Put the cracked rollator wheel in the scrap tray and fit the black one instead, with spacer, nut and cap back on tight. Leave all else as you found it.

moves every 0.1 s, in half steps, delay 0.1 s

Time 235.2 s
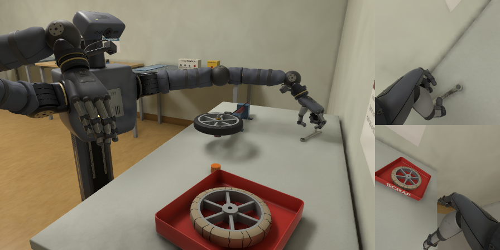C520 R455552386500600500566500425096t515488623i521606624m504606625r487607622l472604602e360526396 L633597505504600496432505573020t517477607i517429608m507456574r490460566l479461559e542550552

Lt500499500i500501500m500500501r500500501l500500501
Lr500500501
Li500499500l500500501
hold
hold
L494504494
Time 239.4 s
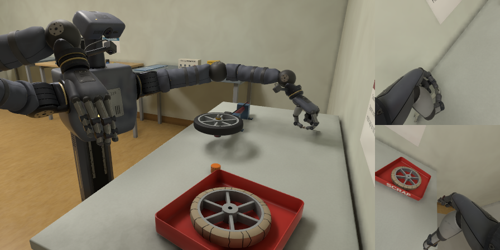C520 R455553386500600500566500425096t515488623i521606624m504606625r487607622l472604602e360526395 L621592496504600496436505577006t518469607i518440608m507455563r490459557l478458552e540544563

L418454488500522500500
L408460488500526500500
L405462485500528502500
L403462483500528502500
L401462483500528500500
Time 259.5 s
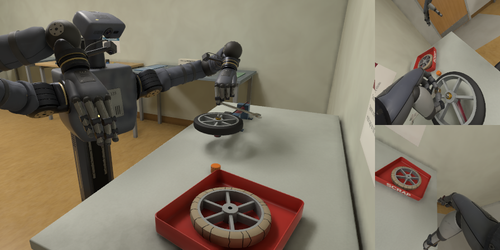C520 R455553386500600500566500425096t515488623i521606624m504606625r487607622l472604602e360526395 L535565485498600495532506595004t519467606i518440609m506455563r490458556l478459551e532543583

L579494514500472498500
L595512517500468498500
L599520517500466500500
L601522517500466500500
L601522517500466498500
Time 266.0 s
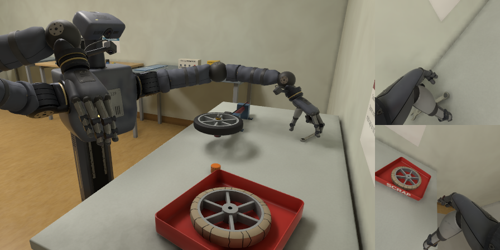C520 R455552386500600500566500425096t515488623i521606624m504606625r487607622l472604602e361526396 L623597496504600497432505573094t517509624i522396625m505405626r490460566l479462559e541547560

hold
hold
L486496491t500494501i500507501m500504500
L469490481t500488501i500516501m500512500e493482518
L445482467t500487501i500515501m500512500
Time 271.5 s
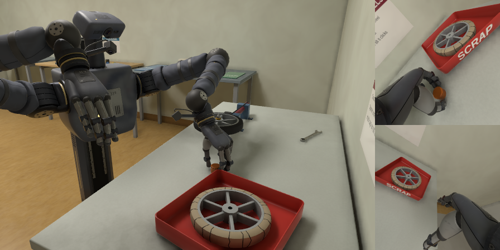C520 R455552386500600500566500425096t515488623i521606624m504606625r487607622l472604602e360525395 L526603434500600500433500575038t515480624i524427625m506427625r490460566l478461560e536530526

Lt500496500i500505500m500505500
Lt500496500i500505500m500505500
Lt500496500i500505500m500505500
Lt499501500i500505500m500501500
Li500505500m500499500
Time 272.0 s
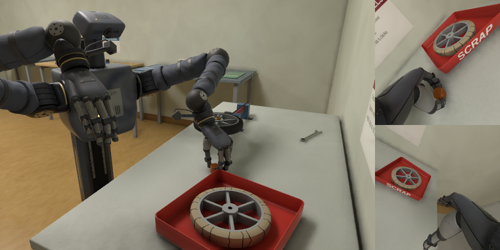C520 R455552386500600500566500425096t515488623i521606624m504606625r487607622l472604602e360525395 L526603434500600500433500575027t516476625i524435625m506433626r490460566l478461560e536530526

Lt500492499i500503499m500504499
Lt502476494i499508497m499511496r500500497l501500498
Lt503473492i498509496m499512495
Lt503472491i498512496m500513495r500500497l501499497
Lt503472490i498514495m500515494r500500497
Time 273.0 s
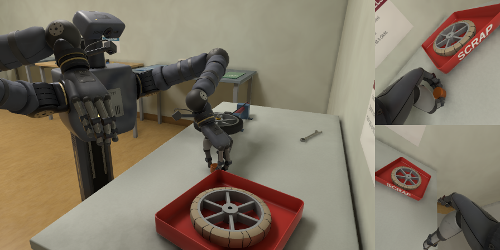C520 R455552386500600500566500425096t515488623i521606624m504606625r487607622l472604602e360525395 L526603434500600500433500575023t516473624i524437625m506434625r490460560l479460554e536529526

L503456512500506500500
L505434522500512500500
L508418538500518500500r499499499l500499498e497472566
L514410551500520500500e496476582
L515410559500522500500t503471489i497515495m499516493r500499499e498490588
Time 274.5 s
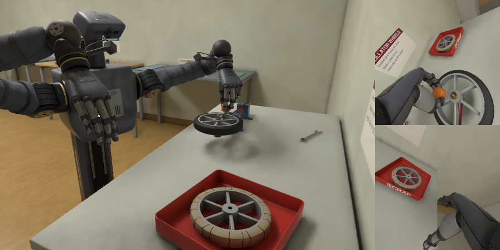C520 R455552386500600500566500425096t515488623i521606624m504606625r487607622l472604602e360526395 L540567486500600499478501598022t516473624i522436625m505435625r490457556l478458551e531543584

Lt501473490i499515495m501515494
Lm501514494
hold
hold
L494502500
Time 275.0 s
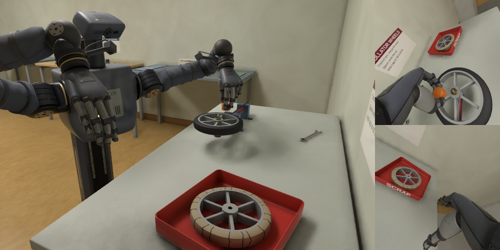C520 R455552386500600500566500425096t515488623i521606624m504606625r487607622l472604602e360526396 L540566487500600500479500598023t515473624i524436625m507434625r490457556l478458551e530545586

L486506497
L478510495
L472514493
L474520493
L482524495
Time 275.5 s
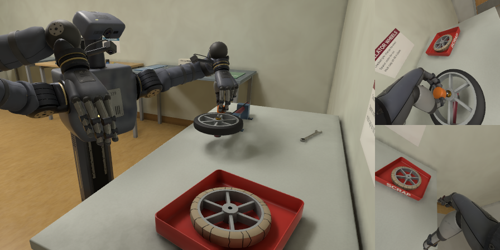C520 R455552386500600500566500425096t515488623i521606624m504606625r487607622l472604602e361526395 L535569486500600500479500598023t515473624i524436625m507434625r490457556l478458551e530545586

L492524500
L498524500
L500522500
L500520500
L502516500t503471489i498515495m499516493
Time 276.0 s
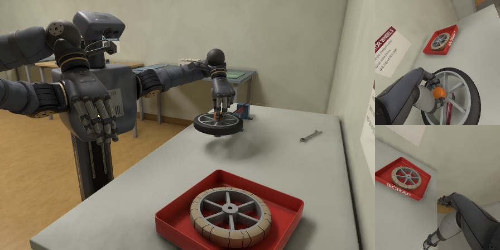C520 R455552386500600500566500425096t515488623i521606624m504606625r487607622l472604602e361526395 L533575485500600500479500598023t515474624i524437625m507435625r490457556l478458551e530547587

L502520502t503467487i497517494m499517493
L502526502t504463484i497518493m499519491
L502528500t504461483i497519492m499520491
L504530500t505461482m499519491
L502530502i497518493m499519492
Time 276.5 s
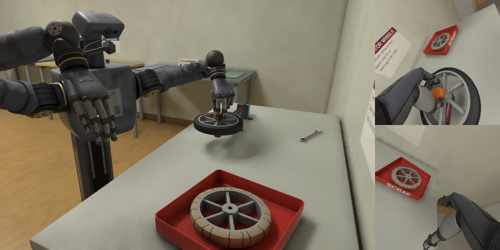C520 R454552386500600500566500425096t515488623i521606624m504606625r487607622l472604602e360526395 L533576485501600499479502598022t515474624i525438624m507436624r490457556l478458551e530548587

L502530502
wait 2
L502526502
L502524502
L502518502
L502512502
L502508502e498492502
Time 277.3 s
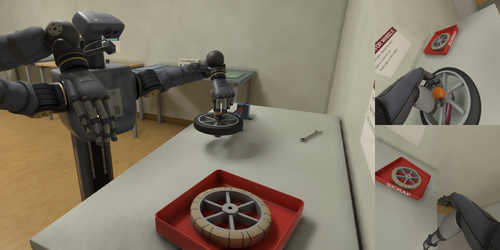C520 R454552386500600500566500425096t515488623i521606624m504606625r487607622l472604602e360526395 L533576485500600499479501598022t515474624i525439624m507436624r490457556l478458551e530548587

L502502502
L502500502
L500500502
hold
hold
L500498502
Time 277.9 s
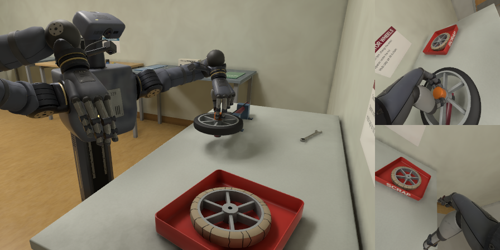C520 R455552386500600500566500425096t515488623i521606624m504606625r487607622l472604602e360526396 L533576485500600500479500598022t516474624i525438625m507435624r490457556l478458551e530547587

hold
hold
L500496502
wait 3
L500498502
hold
L500500502t502469489i497514495m498515494
Lt501489498i499505499m499505499
Lt500501500i500499500m500499500
Lt500502500i500498500m501498500
Lt500503500i500497500m501497500
Lt500504500i500496500m501497500
L500500500t500510500i500487500m500488500r500502504l500502504
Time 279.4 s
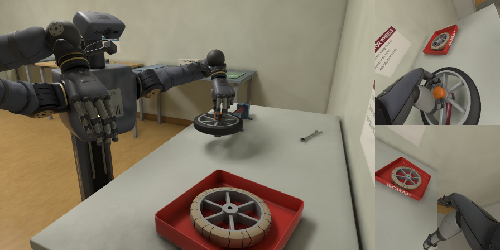C520 R455552386500600500566500425096t515488623i521606624m504606625r487607622l472604602e361526395 L533576486500600500479500598028t516477624i526435625m507432625r490457556l478458551e530547587

Lt500508500i499487500m499488500r500501503l500501503
Lt500505500i498492500m499493500r500502506l501502506
Lr500501504l500500503
L500498500l500500503
L500490500t500499500r500500502l500500502
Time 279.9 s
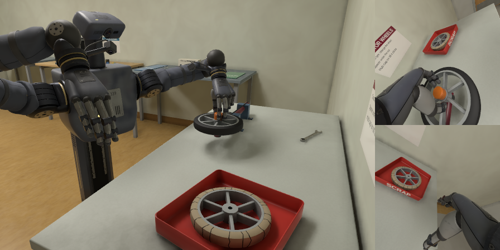C520 R455552386500600500566500425096t515488623i521606624m504606625r487607622l472604602e361526395 L533576486500600500479500598049t515485624i524422625m507421625r490460562l478460557e530546587

L500478502t500504500i500496500m500496500r500500502
L503462512t500512500i500487500m500488500r500500502
L509448526t500520500i500480500m499480500r500500502l501500501
L518442549t500523499i500477499m499477500r500500502
L525442569
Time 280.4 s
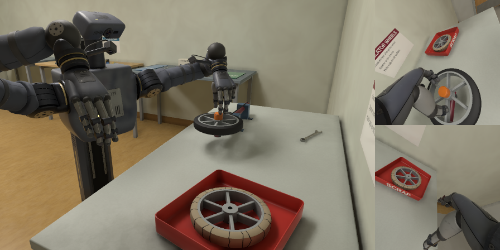C520 R455552386500600500566500425096t515488623i521606624m504606625r487607622l472604602e360526396 L535566490500600500479500598081t515501625i524405626m506405625r490460565l479460559e529547589

L528446579i500494499m500493500l500501501
L526452579
L519464561
L512476537
L507488516
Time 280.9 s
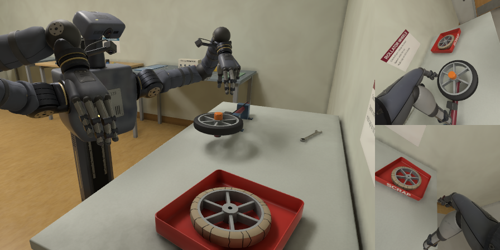C520 R455552386500600500566500425096t515488623i521606624m504606625r487607622l472604602e361526395 L541554508500600499479500598096t515513623i524394624m506394625r490460566l479461560e526552595

hold
L500500500
hold
hold
hold
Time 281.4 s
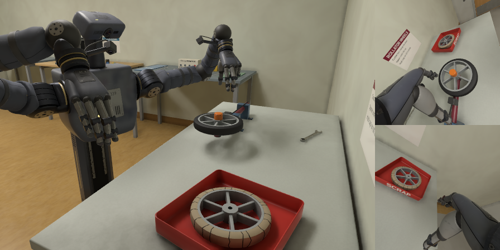C520 R455552386500600500566500425096t515488623i521606624m504606625r487607622l472604602e361526395 L542553510500600500479500598096t515513623i524394624m506394625r490460566l479461560e525553595

hold
hold
hold
hold
hold
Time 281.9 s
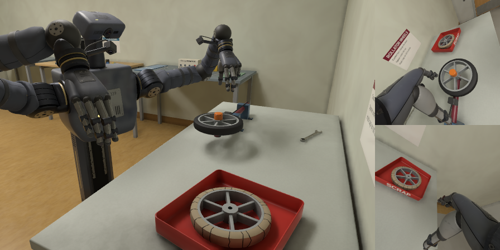C520 R455552386500600500566500425096t515488623i521606624m504606625r487607622l472604602e361526395 L542553510500600500479500598096t515513623i524394624m506394625r490460566l479461560e525553595

done
